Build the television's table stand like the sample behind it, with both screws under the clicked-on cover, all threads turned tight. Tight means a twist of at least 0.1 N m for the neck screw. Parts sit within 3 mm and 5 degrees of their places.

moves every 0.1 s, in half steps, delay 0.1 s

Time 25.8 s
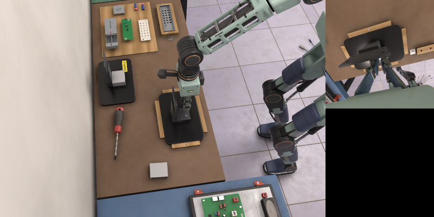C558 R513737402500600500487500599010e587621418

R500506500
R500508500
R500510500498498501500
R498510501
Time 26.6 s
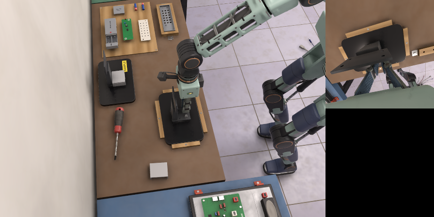C558 R513741402500600500487500599010e586623418

R500506500
hold
hold
hold
R500500500500500500510
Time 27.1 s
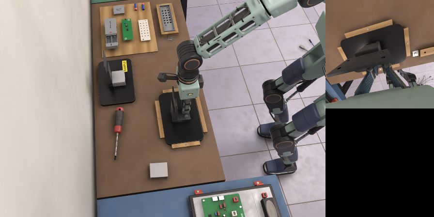C558 R513741403500600500487500599010e585624418

R500500500500500500505
Re502502493
hold
hold
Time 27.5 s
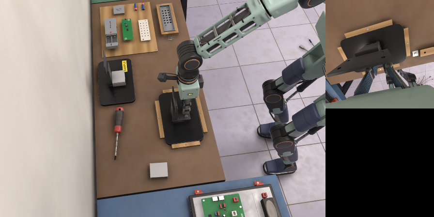C558 R513741402500600500487500599015e586624417

hold
R500492500
R500484500
R500474500
R500470500
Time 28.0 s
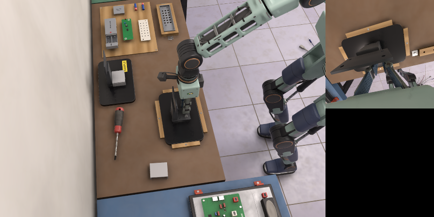C558 R513739402500600500487500599015e587622417

R500472500
R500482500
R500492500
R500496500
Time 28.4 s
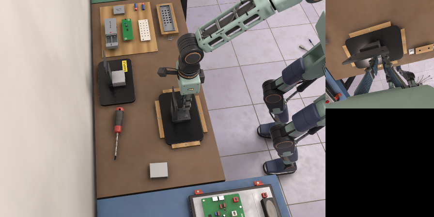C558 R513734402500600500487500599015e588620418

hold
hold
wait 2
R504500502 B502501500
R507500502 B503502500
